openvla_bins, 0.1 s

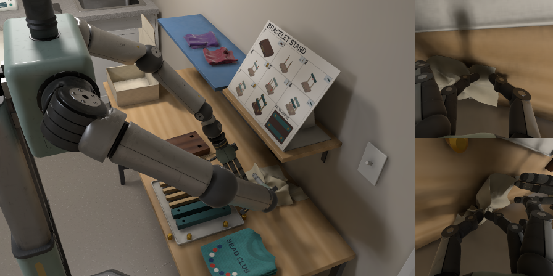R 208 215 1440, 10 8 99, -62 -77 13, 0, tips 0 -9 144, 23 77 145, 0 8 145, -23 77 145. L 121 151 1586, 44 81 38, -16 -35 92, 16, tips 0 18 145, 23 -98 133, 0 -15 147, -23 -103 129. Base. Camera 1113, 3 -79 -61

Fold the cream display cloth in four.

128 128 128 128 128 128 0 128 128 128 128 128 128 128 128 128 128 128 128 128 128 128 128 128 128 52 128 126 126 128 129 129 128 124 128 128 128 128 128 128 128
